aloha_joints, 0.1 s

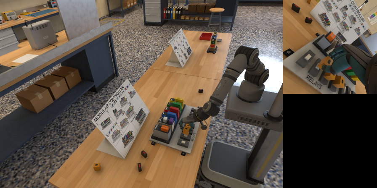R joints -59 38 4 100 -62 41 111, 363 384 91, 1 -1 -100, 100 -1 1, 26, tips 14 20 104, 17 58 105, 4 59 104. Torso joints 583. Base. Camera 234 1105 889, 39 -70 -60, -89 -44 -7
[-1.025, 0.672, 0.078, 1.741, -1.085, 0.721, 1.929, 0.32, 0.014, 0.020, 0.104, 0.017, 0.058, 0.105, 0.004, 0.059, 0.104, 0.583, 0.000, 0.000, 0.000]

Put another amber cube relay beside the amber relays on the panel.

[-1.033, 0.689, 0.072, 1.738, -1.098, 0.711, 1.950, 0.14, 0.017, 0.045, 0.095, 0.017, 0.041, 0.099, 0.004, 0.051, 0.102, 0.583, 0.000, 0.000, 0.000]
